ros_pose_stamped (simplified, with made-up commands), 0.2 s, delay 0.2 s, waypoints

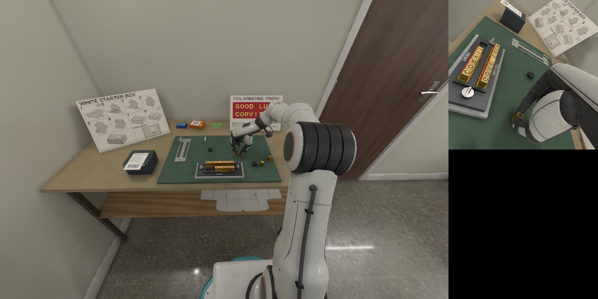R 657 44 46, 2 7 -100, 29 95 7, 1, tips 21 49 177, 23 81 178, 9 62 105, -14 58 94, -30 56 84. Base. Head -3 40. Camera 27 152 590, 77 -3 -64, -4 -100 0
pose: {position: {x: 0.6569, y: 0.0436, z: 0.0455}, orientation: {x: 0.148, y: 0.988, z: 0.034, w: 0.006}}
gripper: {position: 0.0015}
thumb: {thumb_x: 0.0212, thumb_y: 0.0486, thumb_z: 0.1767}
index: {index_x: 0.0228, index_y: 0.0810, index_z: 0.1781}
middle: {middle_x: 0.0089, middle_y: 0.0618, middle_z: 0.1051}
ring: {ring_x: -0.0138, ring_y: 0.0575, ring_z: 0.0936}
little: {little_x: -0.0303, little_y: 0.0555, little_z: 0.0842}
base: {forward: 0.0000, left: 0.0000, turn_left: 0.000}
head: {pan: -0.044, tilt: 0.697}

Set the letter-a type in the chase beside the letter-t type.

pose: {position: {x: 0.6574, y: 0.0441, z: 0.0456}, orientation: {x: 0.145, y: 0.989, z: 0.035, w: 0.004}}
gripper: {position: 0.0000}
thumb: {thumb_x: 0.0222, thumb_y: 0.0636, thumb_z: 0.1717}
index: {index_x: 0.0247, index_y: 0.0660, index_z: 0.1731}
middle: {middle_x: 0.0089, middle_y: 0.0608, middle_z: 0.1005}
ring: {ring_x: -0.0138, ring_y: 0.0575, ring_z: 0.0897}
little: {little_x: -0.0294, little_y: 0.0565, little_z: 0.0803}
base: {forward: 0.0002, left: 0.0000, turn_left: 0.000}
